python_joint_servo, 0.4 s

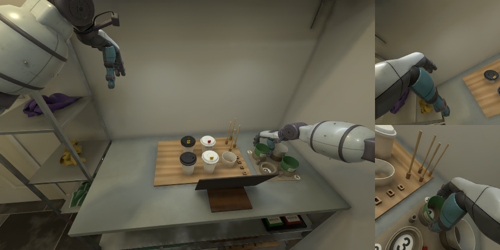R joints 82 65 -96 74 91 -29 -5, 747 -559 80, 0 -1 -100, 98 22 -1, 78, tips 22 9 153, 34 108 155, 9 107 155. L joints 90 39 -47 100 56 -103 43, 743 196 561, 0 0 -100, -100 0 0, 119, tips 22 14 152, 30 -130 154, 6 -130 154. Torso joints 552. Base. Camera 138 -10 748, 81 -10 -58, -12 -99 0
right.servo_j([1.428, 1.141, -1.671, 1.293, 1.589, -0.507, -0.090])
right.gripper.move(0.078)
right.move_thumb(0.022, 0.009, 0.153)
right.move_index(0.034, 0.108, 0.155)
right.move_middle(0.009, 0.107, 0.155)
left.servo_j([1.572, 0.679, -0.812, 1.745, 0.976, -1.799, 0.749])
left.gripper.move(0.119)
left.move_thumb(0.022, 0.014, 0.152)
left.move_index(0.030, -0.130, 0.154)
left.move_middle(0.006, -0.130, 0.154)
torso.move(0.552)
base.move(0.000, 0.000, 0.000)

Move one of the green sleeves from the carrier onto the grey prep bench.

right.servo_j([1.467, 1.155, -1.700, 1.316, 1.588, -0.519, -0.075])
right.gripper.move(0.059)
right.move_thumb(0.021, 0.018, 0.153)
right.move_index(0.034, 0.102, 0.155)
right.move_middle(0.009, 0.100, 0.154)
left.servo_j([1.570, 0.679, -0.812, 1.746, 0.976, -1.798, 0.749])
